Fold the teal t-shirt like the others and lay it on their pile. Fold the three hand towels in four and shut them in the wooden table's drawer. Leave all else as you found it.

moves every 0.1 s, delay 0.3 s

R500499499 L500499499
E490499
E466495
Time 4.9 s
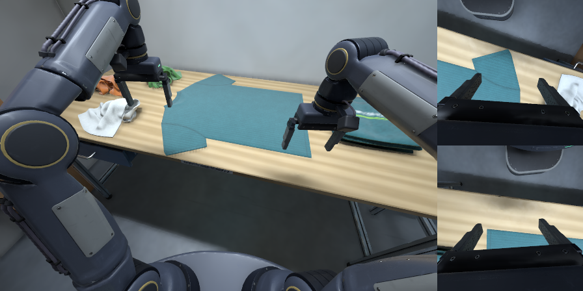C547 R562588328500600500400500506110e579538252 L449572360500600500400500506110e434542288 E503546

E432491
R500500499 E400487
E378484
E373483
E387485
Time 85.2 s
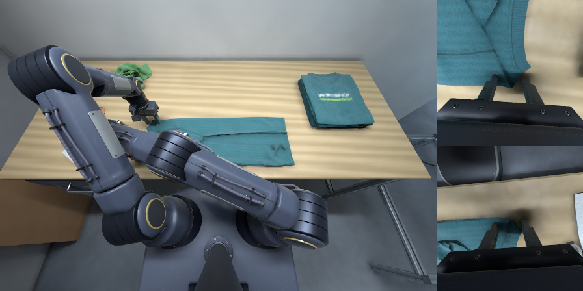C564 R417673318506600500400506501045e476583283 L420673368505600501400505501048e422558314 E500563

hold
R501502499500500501494 L501502499500500501495
R502502499
R503502499500500501490 L502502498500500501494
R503503499 L503502499
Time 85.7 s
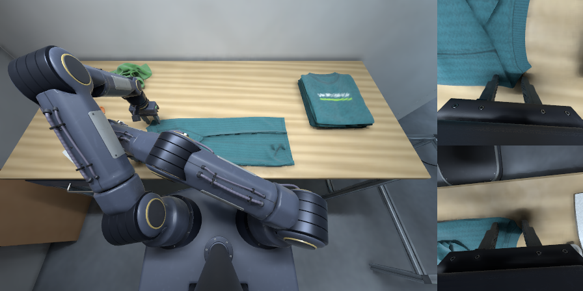C564 R417673318506600500400506501045e476583283 L420673368506600500400506502043e422558314 E500563

R503503499500500500493 L503502499499500501495
R504502499 L503502498
R504502499500500501495 L503502498500500500494
R504502499 L503502498
R504503499500500500494 L503502498500500500495
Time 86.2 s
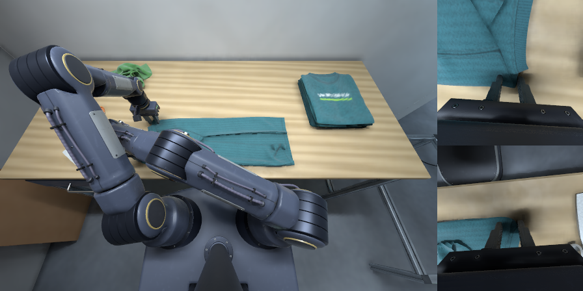C563 R418673318506600500400506501029e477582283 L421673369505600500400505502029e422558314 E500563

R504503499 L504502498
R504502499500500500494 L503502499499500501494
R505502499 L504502499
R504503499500500500493 L504502498500499500493
R504503499500500500493 L504502498500499500493
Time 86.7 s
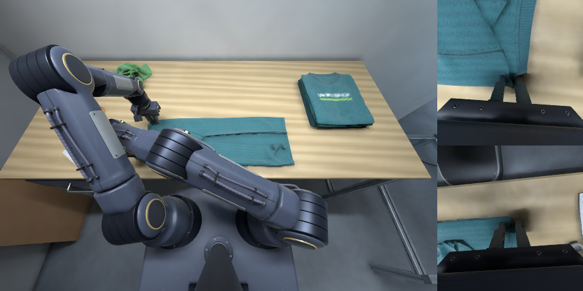C564 R419673318505600500400505501019e477580283 L422673368506600501400506502019e423557314 E500563

R506502499 L505502498
R508502499 L507502499
R507503499 L507502499
hold
L502502498
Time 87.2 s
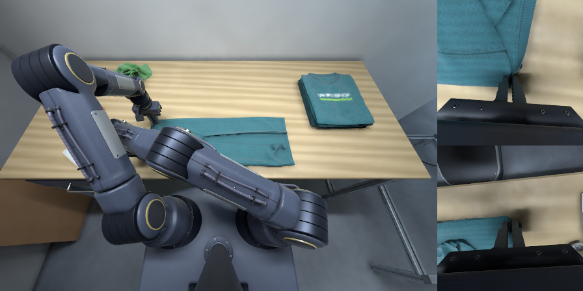C564 R420673318505600500400505501007e478578283 L423673368505600501400505501007e424557315 E500563

hold
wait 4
R505497498 L504497498
R508490498 L506490498
R510479499 L509480499500500501500
R512472499 L511472500500500501495
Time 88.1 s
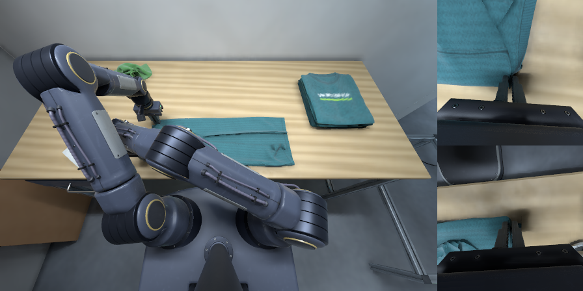C564 R422673318505600500400505501006e479577283 L425673368505600501400505501007e425557315 E500563

R514470498500499501500 L513470500
R515471498 L514472500500500501500
R516472499500500502500 L516473499500500502500
R518473499500500502500 L518474499500500503500
R520474499500500502500 L520475499500500503500
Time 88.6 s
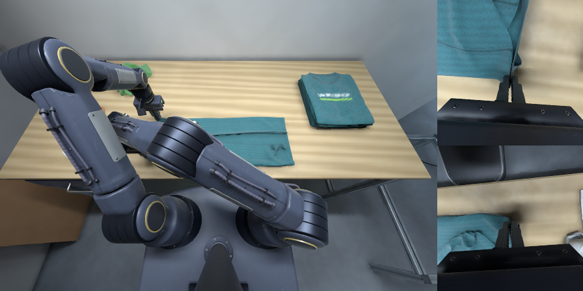C564 R427662318504600500400504501005e484567281 L429663368504600500400504501005e428551310 E500563

R521475499500500503500 L521475499500500503500
R522476499500500503500 L521476499500500503500
R522476499500500503500 L521477500500500503500
R522475499500500503500 L522477500500500503500
R523476499499500503500 L522477499500500503500
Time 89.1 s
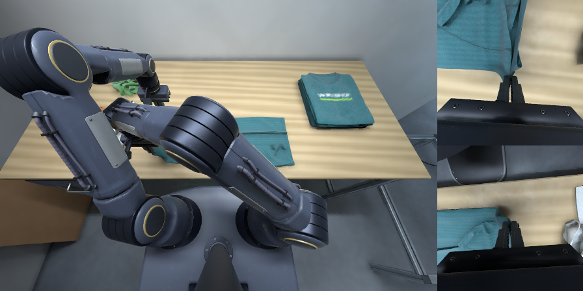C564 R436648318500600500400500501005e495553279 L439649368499600500400499501004e434545304 E500563

R524477499499500503500 L523477499500500503500
R524477499500500503500 L523478499500500503500
R524477499500500503500 L524478499500500503500
R524477499500500503500 L524478499500500504500
R525478500500500503500 L524479500500500504500
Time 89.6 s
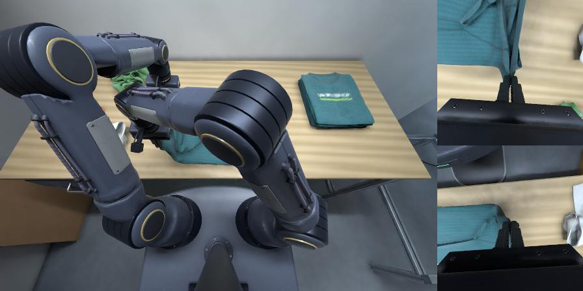C564 R448636318494600500400494501005e509542277 L450637368494600500400494501004e440541300 E500563

R525478499500500503500 L524479499500500504500
R525479499500500503500 L524480499500500503500
R525480499500500503500 L525481499500500503500
R526480499500500503500 L526481499500500504500
R527481499500500503500 L526482499500500504500
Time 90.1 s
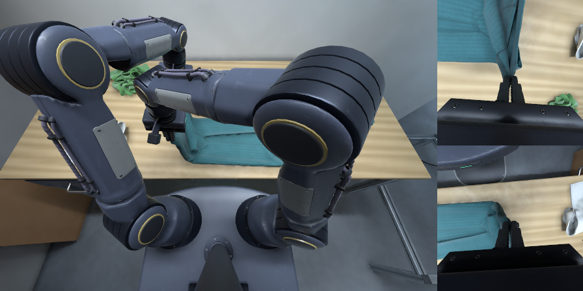C564 R461624318488599500401488501005e525533273 L462625368487599500401487501004e446539298 E500563

R527482499500500503500 L525482499500500503500
R527482499500500503500 L526482499500500503500
R526482499500500503500 L526483499500500503500
R527483499500500503500 L526484499500501504500
R527484499500500503500 L526485499500500503500
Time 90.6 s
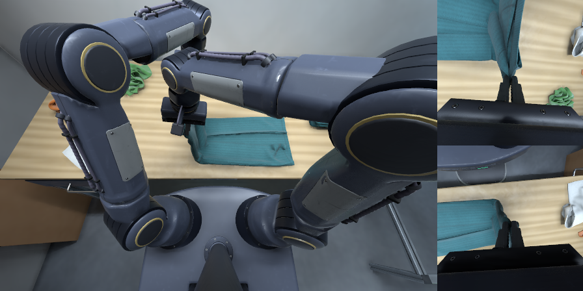C564 R475614318481598500402481501005e541529269 L476616368481598500402481501004e454539299 E500563

R528484499 L528485499500500503500
R529485499500500502500 L528486499500500503500
R527486499500500502500 L526487499
R522489499500500502495 L521489499500500502500
R514492499 L514492499
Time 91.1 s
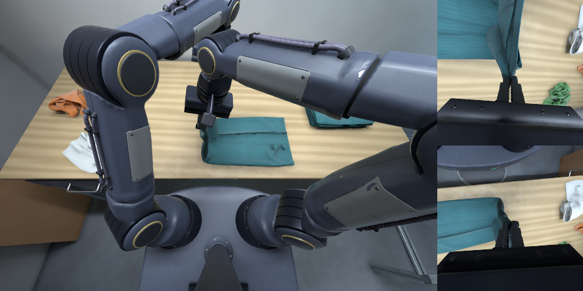C564 R487605317476597501403476501005e557528264 L488608368476597500403476501004e464542301 E500563

R507496499 L506496499
hold
hold
hold
hold
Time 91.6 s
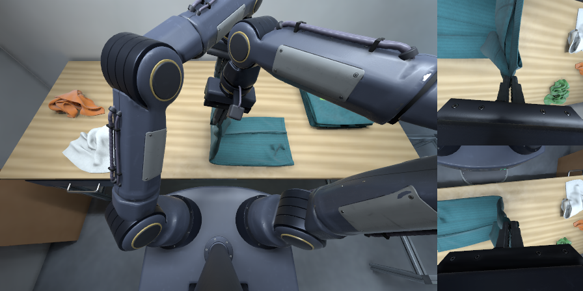C564 R499600317473596501404473501003e567529260 L499602368473596500404473501004e471545302 E500563

hold
hold
R498500498
L499500499
hold
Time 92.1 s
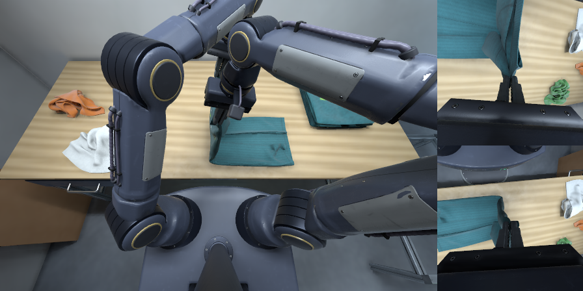C564 R499600317473596501404473501003e567529260 L499602368473596500404473501004e472545302 E500563

L499499499
hold
hold
hold
hold
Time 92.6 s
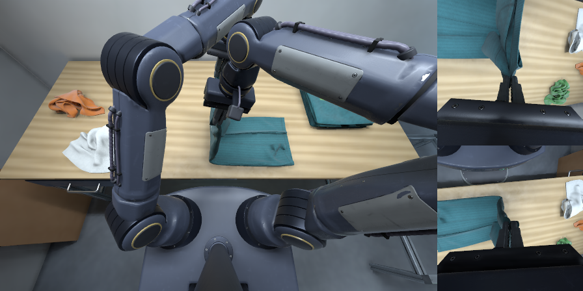C564 R499600317473596501404473501003e567529260 L499603368473596500404473501004e472545302 E500563

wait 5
R498499499 L498499499 B500499500
R496499499 L495499499 B500497500
R493500498 L493499499 B500494500
R491500498 L492500499 B500492500
R490499499 L490499499 B500489500
R489499499 L488499499 B500488500
R487499499 L486499499 B500487501
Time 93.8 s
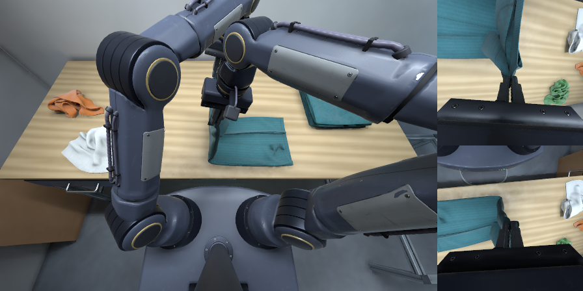C564 R497600317473596500404473501003e565529261 L497603368473596500404473501004e470545302 E500563

R485499499 L484499499 B500485501
R484499499e485498502 L484499499 B500484500
R484500499 L485499499 B500484500
R485500499 L485499499 B500485500
R485499499 L485499499 B500486501
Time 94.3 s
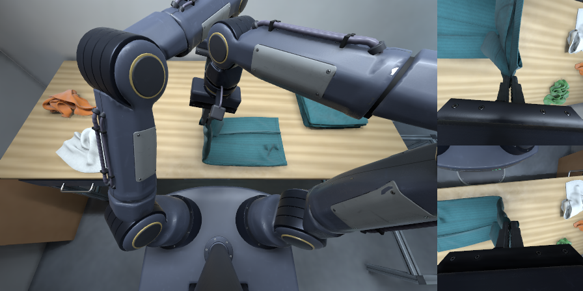C564 R490600317473596500404473501003e560528263 L490603368473596500404473501004e466543301 E500563

R486499499 L487499499 B500487501
R488500498 L488499499 B500488500
R489499498 L489500499 B500489500
R492499499 L492499499 B500492500
R495499499 L494499499 B500495500
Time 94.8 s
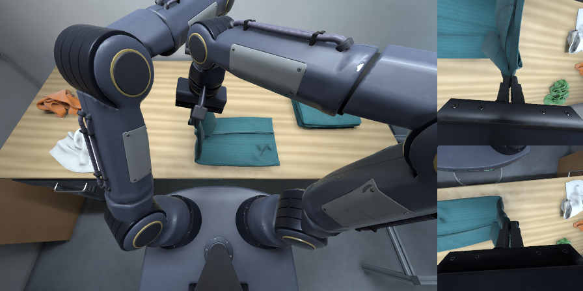C564 R482600317473596500404473501003e553528264 L483603368473596500404473501004e461541299 E500563

R496500499 B500497500
hold
hold
hold
hold
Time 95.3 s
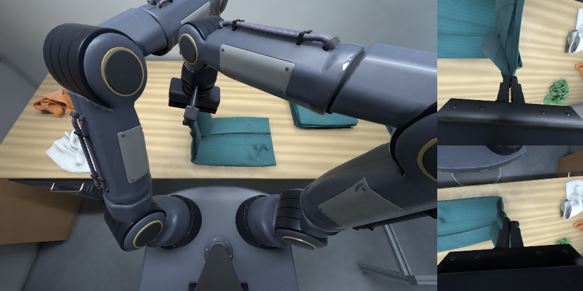C564 R479600317473596500404473501003e551528265 L480603368473596500404473501004e459540298 E500563

hold
R505502499500500501500 L504501499500500501500
R511504499500500502500 L510504499500500502500
R519507499500500503500 L518507499500500503500
R524510499500500504500 L523509499501500504500
R526511499500500505500 L525510499501500505500
R526512499500500505500 L525511499500500505500
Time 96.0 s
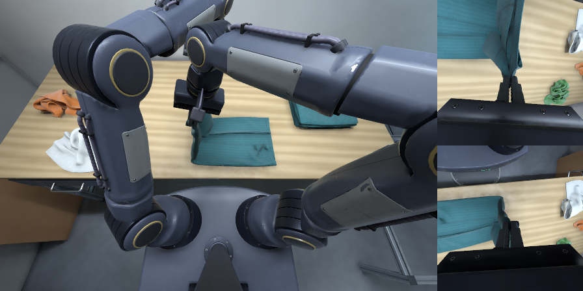C564 R482601317471596501404471501003e553528265 L483604368471596500404471501004e461541299 E500563

R524512499500500505500 L524511500500500504500
R524513499500501505500 L523513500500500504500
R524515499500501504500 L523514499501500505500
R523516499500500504500 L523515499501500505500
R522516499500500505500 L521516499500500505500
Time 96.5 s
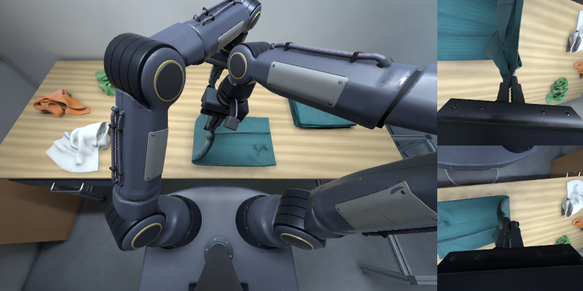C564 R495608317463593501407463501003e565529261 L495610368463593500407463501004e472546303 E500563

R523517499500500505500 L521517499500500505500
R522517498500500505500 L521516499500501505500
R521516499500500505500 L520516499500500505500
R516513499500500503500 L515512499500500503500
R510508499500500502500 L510508499500500502500
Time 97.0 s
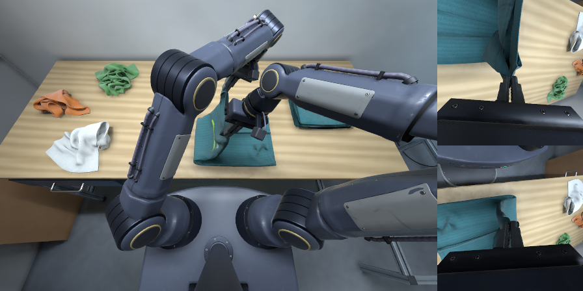C564 R508617317454589501411454501003e573531258 L508619368454589501411454501004e485555306 E500563

R504504498 L504503499
hold
L499499499501500500500
hold
hold
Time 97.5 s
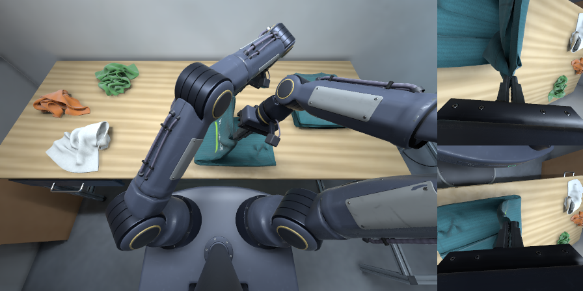C564 R514623317450587501413450501003e575531257 L514624368450587500413450501004e493563308 E500563

hold
L498499499
R498499499 L497499499 B500499500
R496499499 L496499499 B500497500
R495499499 L495499499 B500496500
R494499499 L495499499 B500495500
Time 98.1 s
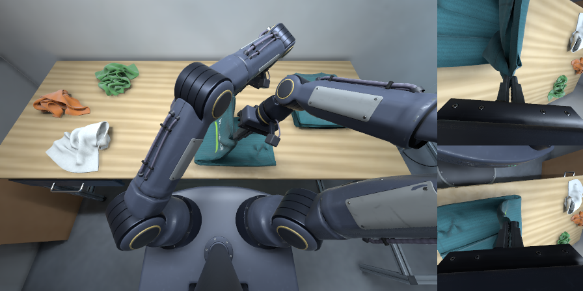C564 R514622317450587501413450501003e575531257 L514624368450587501413450501004e493562308 E500563

R493499499 L493499499 B500494500
R492499499 L491499499 B500492500
R491500499 L490499499 B500491500
R489500499 L490499499 B500490500
R488499499 L489500499 B500489500
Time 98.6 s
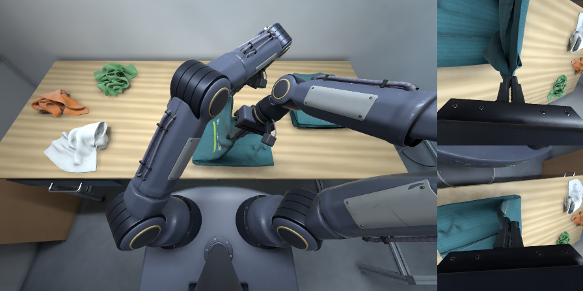C564 R512622317450587501413450501003e573531258 L511624368450587501413450501004e491561308 E500563

R487499499 L487499499 B500488500
R486499499 L487499499 B500487500
R486499499 L486499499 B500486500
R485499499 L485499499 B500485501
R484500499 L484499500 B500485501
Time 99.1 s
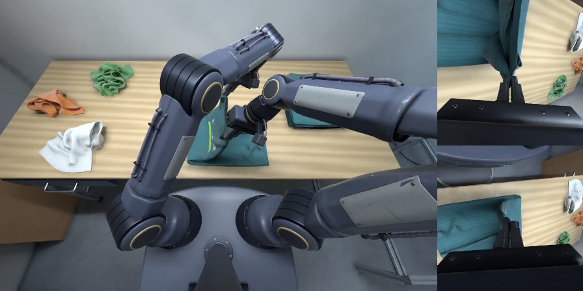C564 R507622317450587501413450501003e571530260 L506624368450587501413450501004e488557307 E500563

R484499499 L483499500 B500485500
R484499499 L483499499 B500484500
R483499499 L483499499 B500483500
R483500499 L484499499 B500483500
R482499499 L483499499 B500483500
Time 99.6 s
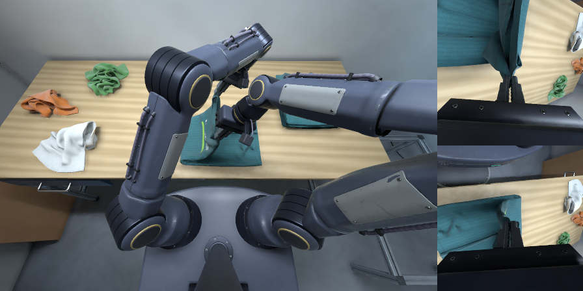C564 R499622318450587501413450501003e566529263 L498624368450587501413450501004e483554306 E500563

R483499499 L483499499 B500483500
R483499498e486499503 L483499499 B500483500
R484499499 L484499499 B500483500
R483499499 L482499499 B499483501
R483500499 L483499499500501500500 B499484501
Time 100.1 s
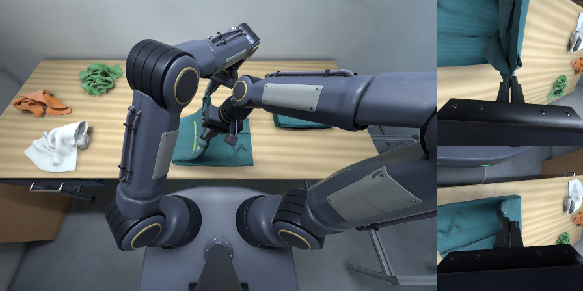C564 R490622318450587501413450501003e561529267 L489624368450587501413450501004e478550305 E500563

R484499498 L484499499 B500484500
R484499499 L485499500 B500485500
R485500500 L486500500 B500485500
R486500499 L486499498 B500486500
R487499499 L487499499 B500486500
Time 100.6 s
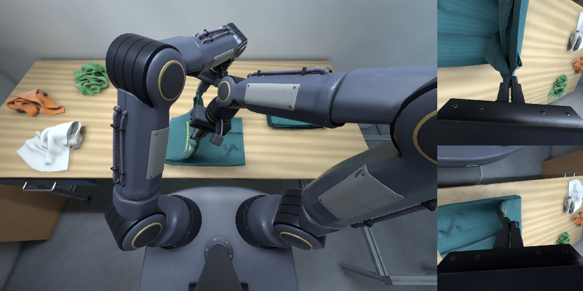C564 R480622318450587501413450501003e553529269 L480624368450587501413450502004e472547304 E500563

R488499499 L488499499 B500488500
R488499499 L488499499 B500488500
R489499499 L489499499 B500489500
R491499498 L491499499 B500491500
R492499499 L492499499 B500492500
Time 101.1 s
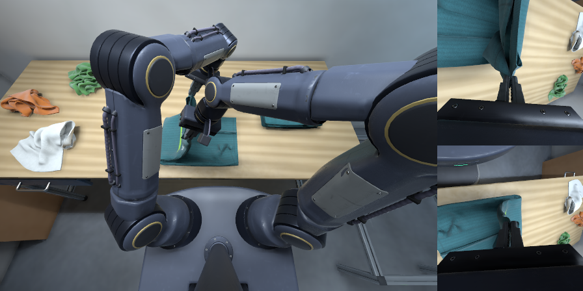C564 R473622318450587501413450501003e548529270 L473624368450587501413450502004e468545303 E500563

R492499499 L492499499 B500493500
R494500499 L494499499 B500494501
R496500499 L496499499 B500495500
R497500499 L497500499 B500497500
L498500499 B500498500
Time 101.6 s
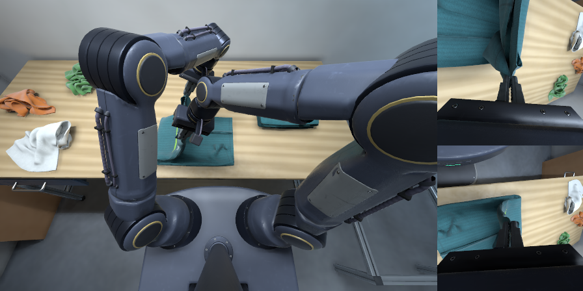C564 R469622318450587501413450501003e545529271 L469624368450587501413450502004e466544302 E500563

R499499499
hold
hold
hold
hold
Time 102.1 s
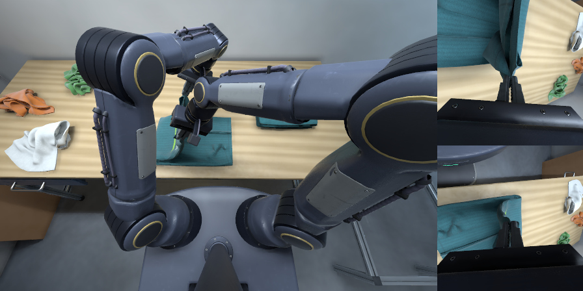C564 R468622318450587501413450501003e544529272 L467624368450587501413450502004e465543302 E500563

R504503499500500501500 L504503499500500501500
R508508499500500502500 L508507499500500502500
R515514499500500503500 L514513499500500503500
R518517499500500504500 L518516499500500504500
R520519499500500504500 L520518499500500504500
R521520499500500504500 L520519499500500504500
R520519498500500504500 L519519499500500504500
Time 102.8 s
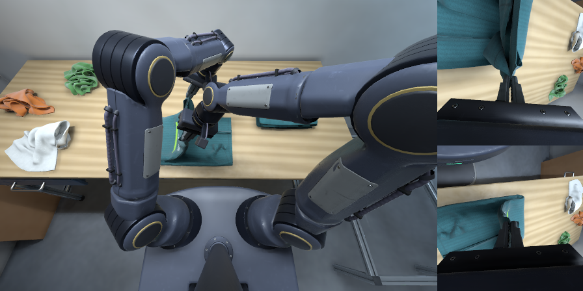C564 R471626318448585501415448501003e547529273 L471627368448585501415448502004e469545304 E500563

R520520499500500505500 L519519499501500505500
R520520499500500505500 L519519499501500505500
R520521499500500504500 L519520499500500504500
R519521498500500504500 L519520499500500504500
R518521499500500503500 L517520499500500503500
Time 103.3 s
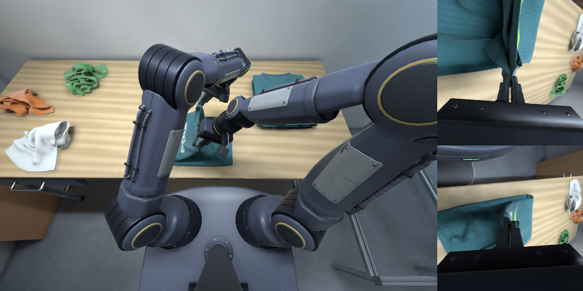C564 R482637318441581501419441501003e554532280 L481638368441581501419441501004e480554308 E500563

R519522499501500503500 L518521499500500503500
R518521499501500504500 L517521499500500503500
R518522498500500504500 L517521499500500504500
R517522499500500503500e517519523 L517521499500500504500
R517522499500500502500 L518521499
